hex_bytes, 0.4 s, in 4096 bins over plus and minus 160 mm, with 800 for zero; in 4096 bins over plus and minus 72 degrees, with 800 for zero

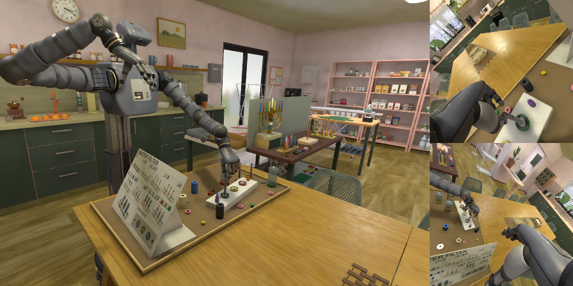R -277 35 842, 0 100 -1, 100 0 -4, 96, tips 15 -12 123, 21 106 124, 4 106 125, -13 107 122, -28 104 102. L 72 442 1006, 1 100 -1, -47 1 88, 4, tips 14 -35 122, 15 -65 125, 7 -44 74, -10 -40 66, -22 -39 60. Base. Camera 1361, 1 27 96, 100 -3 0

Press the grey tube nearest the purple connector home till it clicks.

8027FF7FF8008008000008008008008008008008008008008008008008008008007FF816819800800800D8D810840817800800800800800800800800800800800800800800800
